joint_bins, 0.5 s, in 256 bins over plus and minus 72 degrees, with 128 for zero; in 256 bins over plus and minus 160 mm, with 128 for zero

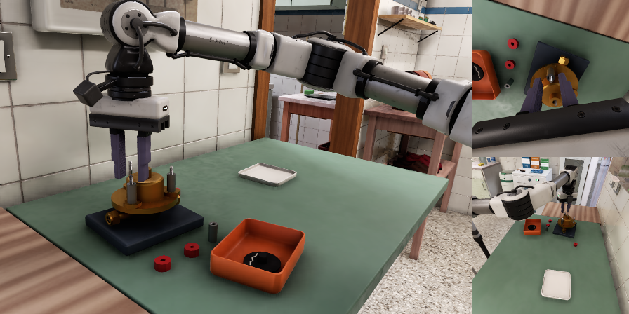R joints 16 101 -85 81 -80 96 -48, 768 249 981, 0 1 -100, 92 40 0, 28. Torso joints 608. Base. Camera 322 626 1183, 53 -80 -29, -83 -56 5

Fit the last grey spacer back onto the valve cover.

152 121 132 169 126 125 116 65 129 128 128 128
